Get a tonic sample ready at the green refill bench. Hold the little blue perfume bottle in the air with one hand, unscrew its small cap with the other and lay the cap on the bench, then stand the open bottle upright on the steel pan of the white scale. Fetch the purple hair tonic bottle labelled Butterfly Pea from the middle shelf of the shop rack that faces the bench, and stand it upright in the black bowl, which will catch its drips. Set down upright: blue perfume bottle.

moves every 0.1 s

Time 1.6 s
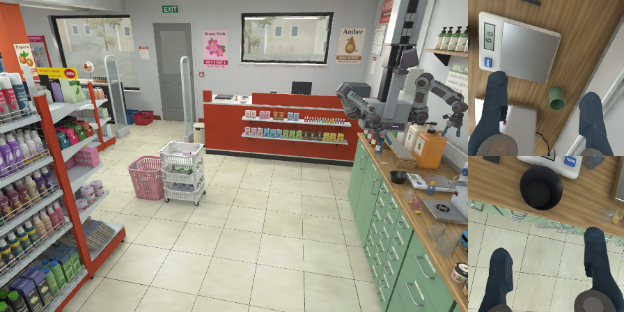C523 R752665675546586478523464410072e684585716 L851649670500600500598500478072e812566712

hold
B501497503
B504491512
B508481524
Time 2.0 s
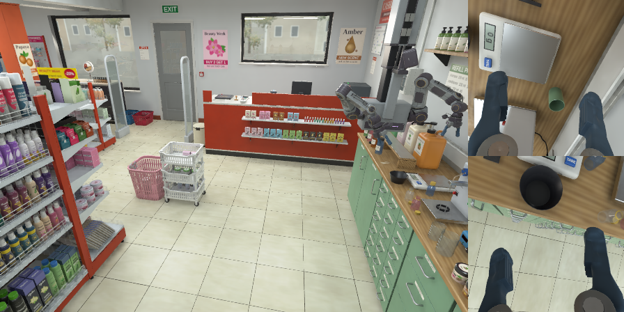C523 R751665674547586479525464410072e683585714 L851649671500600500598500480072e811566712

B512471535
B515463546
B519456556
B523449564
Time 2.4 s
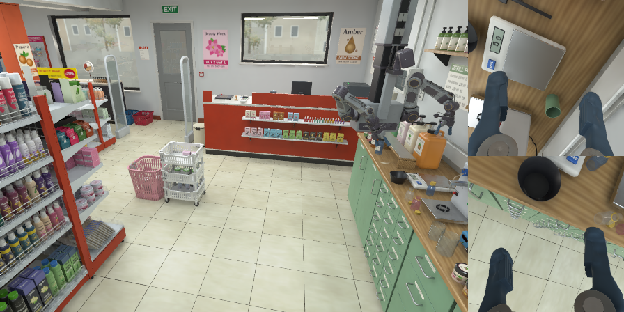C523 R744665668549586486538464415072e672585699 L843649679500600500600500495072e800566713

B525444570
B527441575
B528440578
B529439578
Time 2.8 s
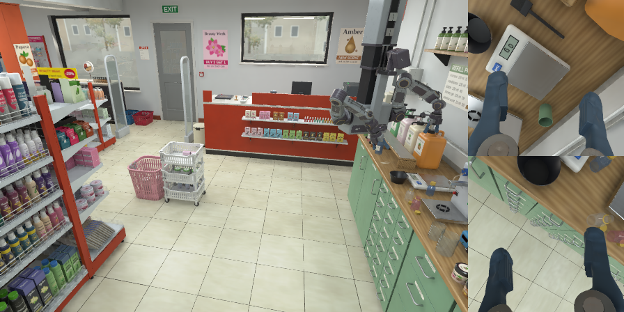C523 R735665655551586497556464426072e658585670 L829649688500600500599500517072e779566712

B529439577
B527441575
B525445571
B523450564
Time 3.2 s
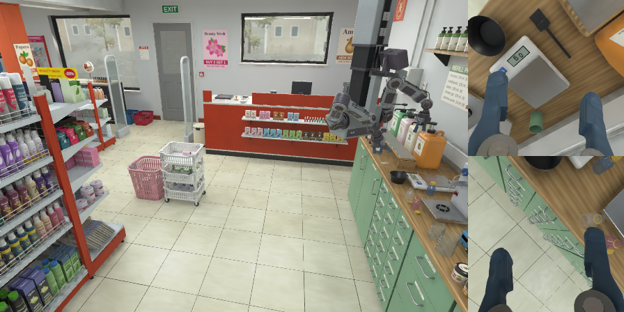C523 R729665641551586509571464440072e651585638 L814649694500600500592500538072e760566706

B520456555
B516464546
B512472536
B508481525
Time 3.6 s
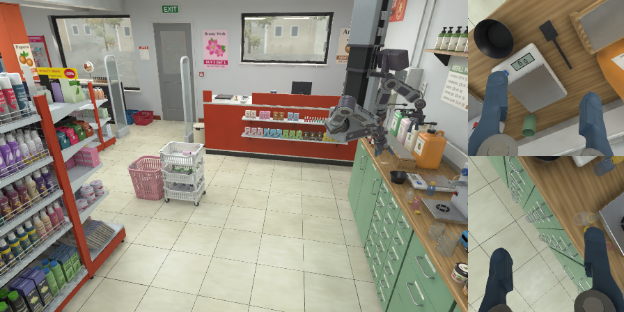C523 R728665632549586515578464450072e650585617 L805649696500600500587500550072e748566700

B504490512
B502497507
B503499513
B506498527
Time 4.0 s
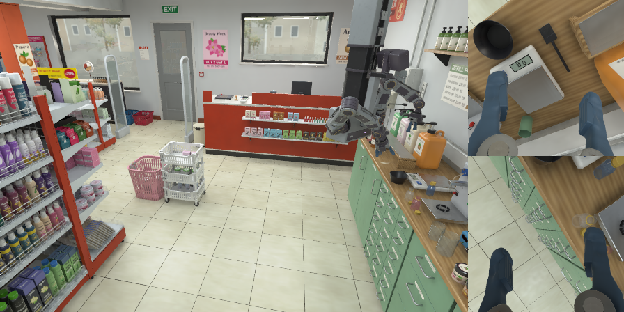C523 R730665631549586517580464453072e652585613 L804649698500600500585500553072e747566699

B510496541
B514494552
B517493562
B518493569
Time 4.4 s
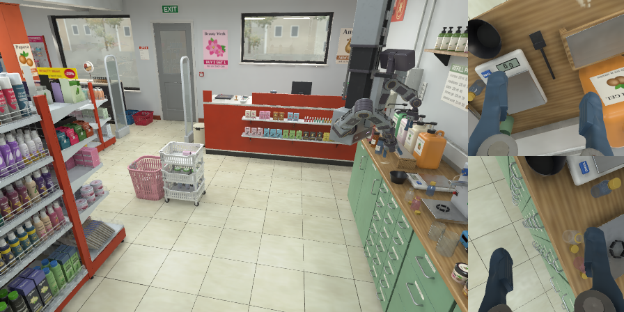C523 R742665631545586525587464466072e666585601 L804649708500600500575500566072e748566701

B519493574
B520493576
B520493575
B519493572
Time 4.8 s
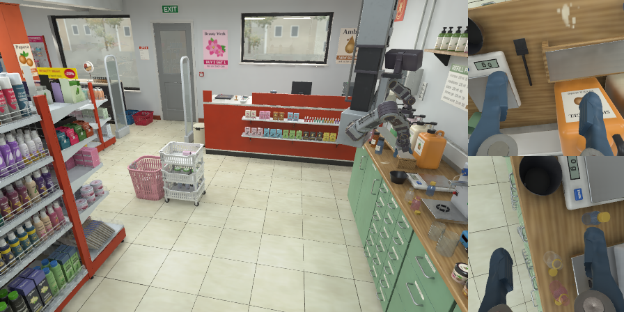C523 R758665634538586534592464487072e691585588 L802649723500600500558500581072e748566703

B517494566
B515495558
B513496548
B510496536
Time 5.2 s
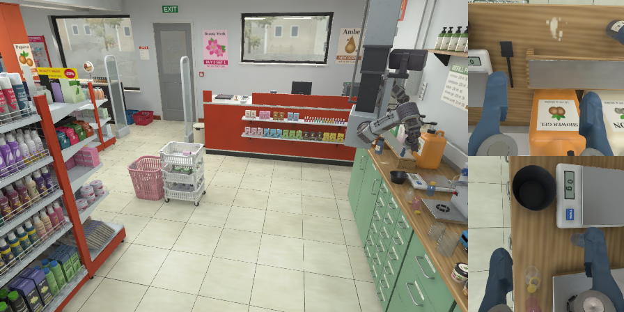C523 R770665638532586540593464502072e713585582 L798649734500600500544500590072e748566705

B506497523
hold
hold
hold
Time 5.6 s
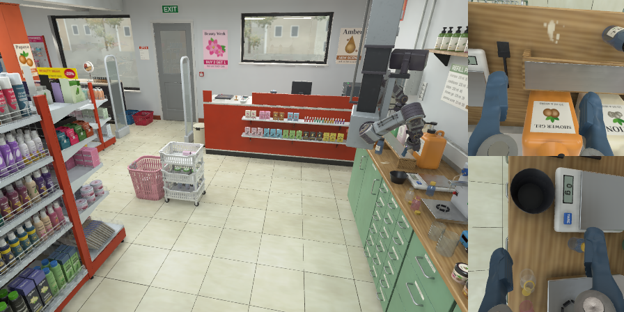C523 R772665639531586541593464504072e718585581 L797649735500600500542500591072e748566706

hold
hold
R500500500507519509500
R500500500514539519500
R500500500519554526500
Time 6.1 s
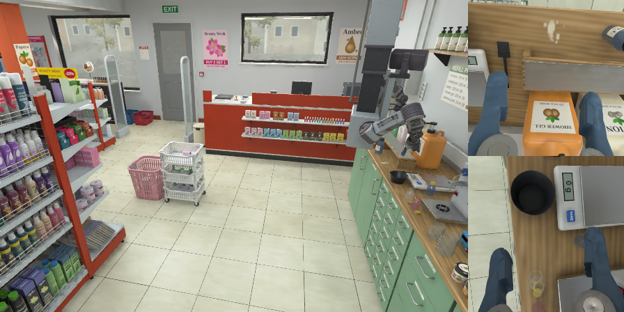C523 R772665639531586541595472486072e718585580 L797649735500600500542500591072e748566706

R500500500520559529500
R500500500521561529500
R503502499519559528496
R515512494510546523500
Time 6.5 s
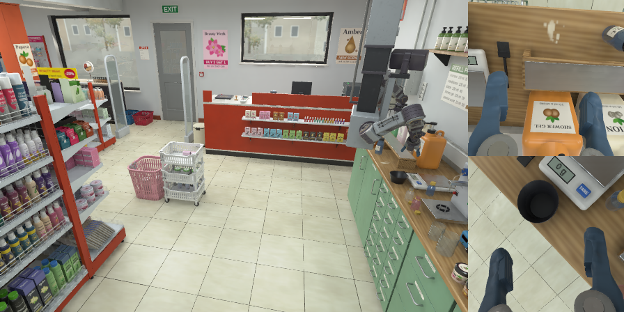C523 R772665639532586541566511425072e718586580 L797649735500600500542500591072e748566706

R530524488499532519491
R542532484492520515500
R546536482488515514495
R547537482487514513500
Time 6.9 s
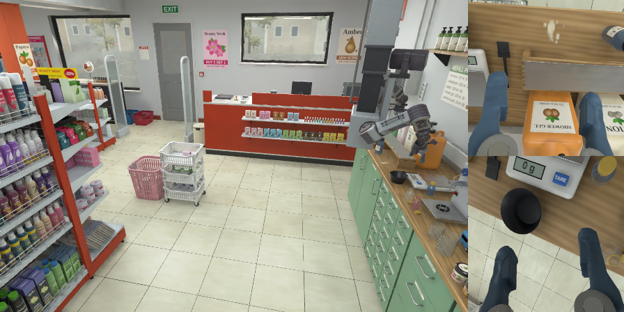C523 R783674634524593529536519409059e731589587 L797649735500600500542500591072e748566706

R547537482487513513496
R547537482487513513500
R547536481486513513495
R547537481486513513500
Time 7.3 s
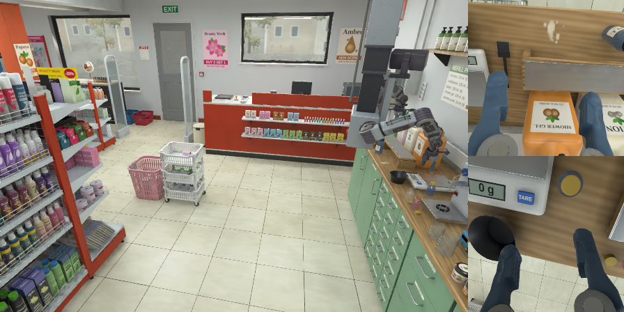C523 R799687627511599512519510402051e747598600 L797649735500600500542500591072e748566705

R544534483487513512500
R531524490491509508500
R517512496
hold
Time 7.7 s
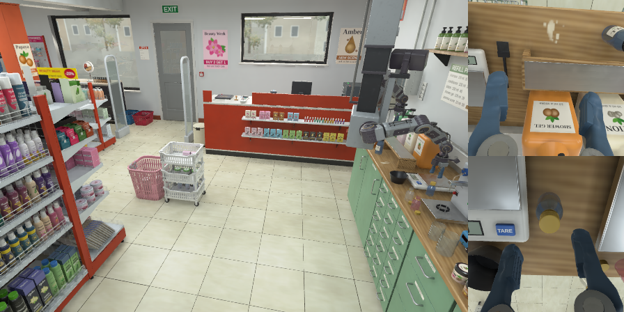C523 R810696623500600501506501400050e756611614 L797649735500600501542500591072e748566706

hold
hold
hold
L500501499
L501504497500501501500
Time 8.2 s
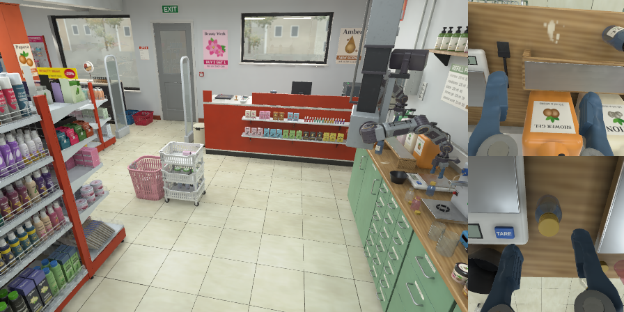C523 R810696623500600500506500400050e757612615 L797649735500600500542500591072e748566706

L502511492500503503500
L503519486499505505500
L503529479498507507500
L500540471496509510500
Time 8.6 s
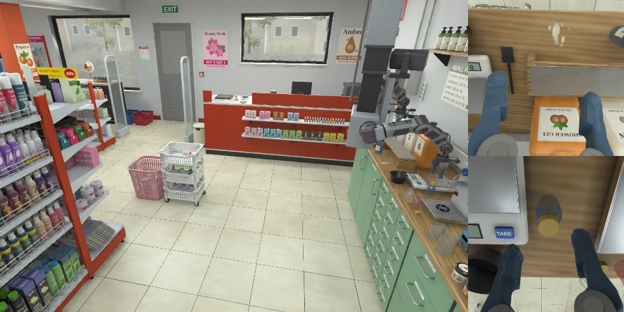C523 R810696623500600500506500400050e757612615 L798654731495600500546503589072e753567705

L495550462494510513500
L487559453491510515500e549521495
L476565445488510518500
L463569437485508520500
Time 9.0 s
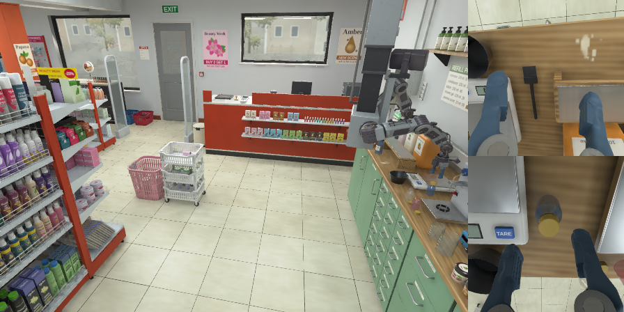C523 R810696623500600500506500400050e757612615 L795673717477597494554518582072e769574703

L448567430481505523500
L433561423477501526500
L420550417474495529500
L412534413473489532500
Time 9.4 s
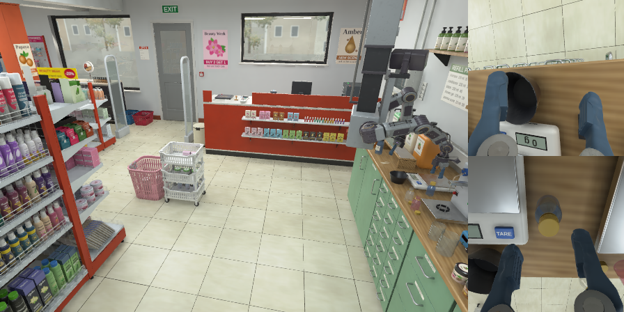C523 R810696623500600500506500400050e757612615 L774695693450583474547551572072e788590702

L411514410473482534500
L418494410474475536500e535581513
L431476412476468539500e528585521
L451463417480463541500e519586526
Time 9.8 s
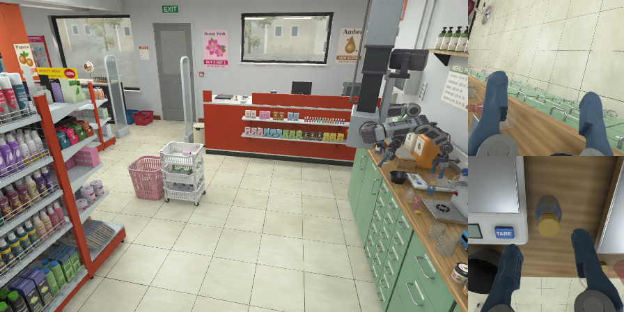C523 R810696623500600500506500400050e757612615 L745696664433545441503581559072e801616704

L475456424484458542500e509587530
L501456433488455543500e500584533
R500500500 L524461445492454542500e490580534
L543471459495453542500e484573535
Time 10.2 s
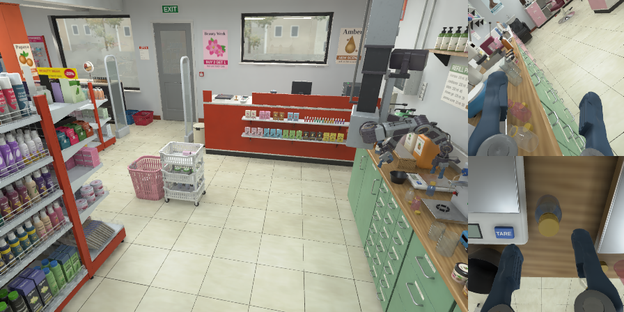C523 R810696623500600500506500400050e757612615 L739682640458507410440573534072e803644713

L556484474499454541500e477566537
L564497488501456539500e473559537
L566509501503458536500e471550537
L564518512504461533500e470542534
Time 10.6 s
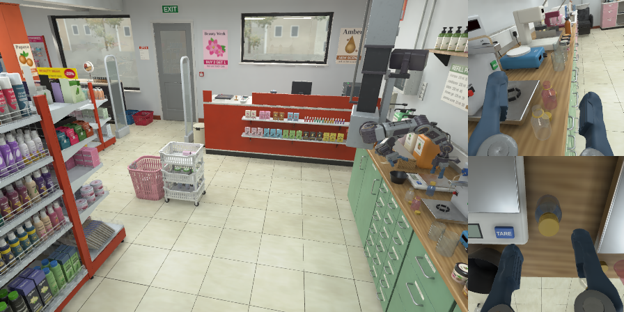C523 R810696623500600500506500400050e757612615 L759679633506500400407537495072e796663725

L558525520505465529500e471534531
L550528525505469525500e473528528
L541527526505473521500e476522523
L532524524505478517500e479516519
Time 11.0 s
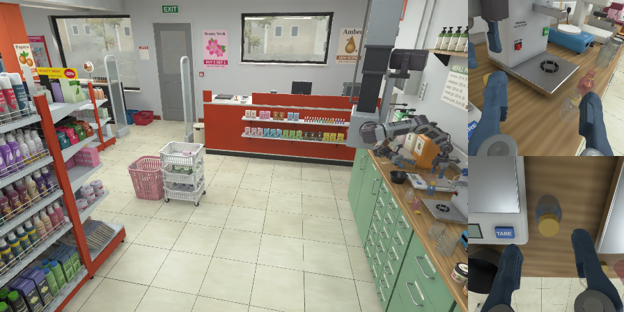C523 R810696623500600500506500400050e757612615 L776687639539513409408510462072e787673735

L523520520504484513500e484511514
L515514514503489509500e489508509
L508508509
hold
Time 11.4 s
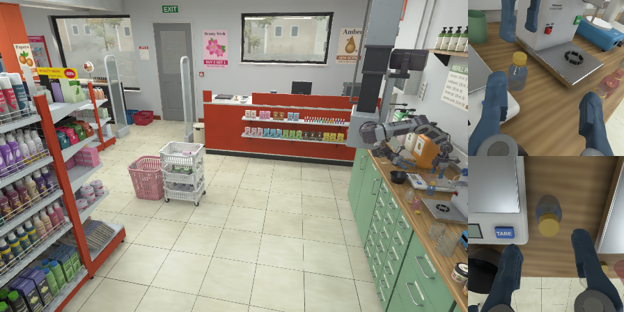C523 R810696623500600500506500400050e757612615 L783692644550522416414500449072e783675739

hold
hold
hold
R498519499499500500494
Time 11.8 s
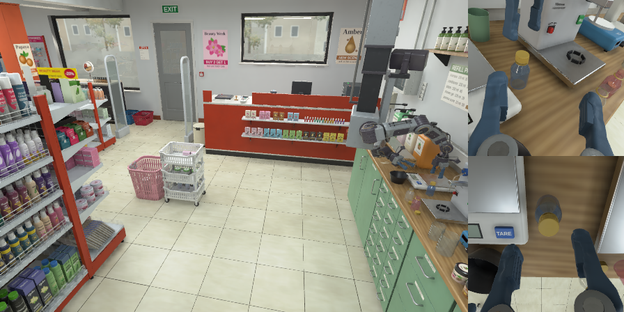C523 R810696623500600500506500400050e757612615 L783693645551523417415500448072e783676740

R497536497
R496542498
R498534499
R499520499
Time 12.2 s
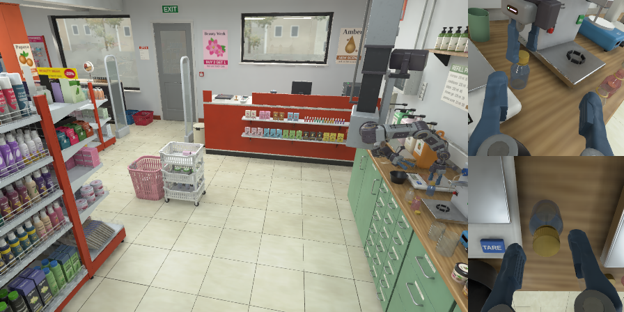C523 R809708622500600500506500400044e758619615 L783693645551523417415500448072e783676740

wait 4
R500500500500500500471
hold
hold
hold
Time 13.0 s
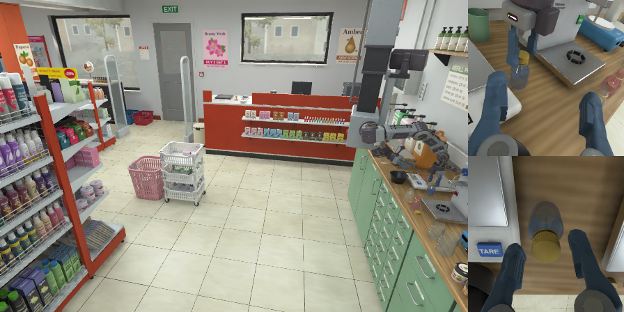C523 R809710622500600500506500400044e758621615 L783693645551523417415500448072e783676740

hold
hold
hold
hold
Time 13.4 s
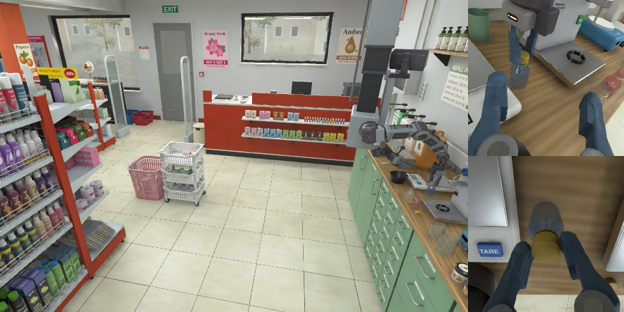C523 R809710622500600500506500400027e758621615 L783693645551523417415500448072e783676740

hold
hold
hold
hold
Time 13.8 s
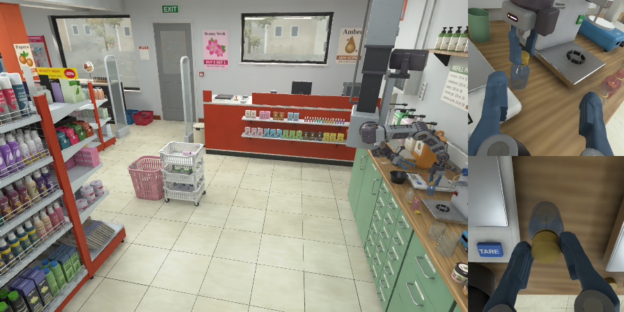C523 R809710622500600500506500400026e758621615 L783693645551523417415500448072e783676740

R500498500
R500485500
R499469501
R494454503
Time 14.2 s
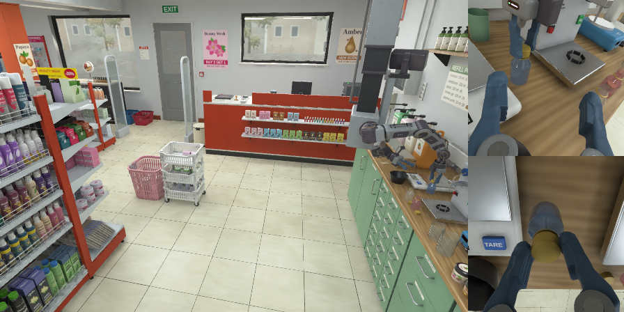C523 R809704622500600499506499400026e758618614 L783693645551523417414500448072e783676740

R486447506 L501500498500499500500
R474453511 L503503490500494500500
R463463515 L506506481500489500500e481522472
R455473518 L508508475500486500500e472527466
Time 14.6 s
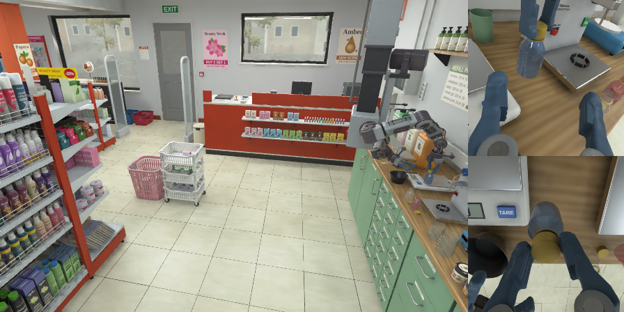C523 R801689626501600499506499400026e753603610 L784694641556522420418500442072e781679735

R453479519 L511508474500486500500e469526466
R465486515 L513507476500490500500e479516472
L516506478500494500500
L518504479
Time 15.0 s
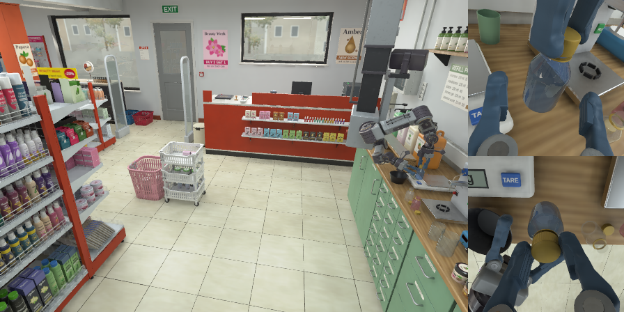C523 R790685631500600499506499400026e748595606 L788696632565522427425500434072e773685726

L518502481
L513501487
hold
hold
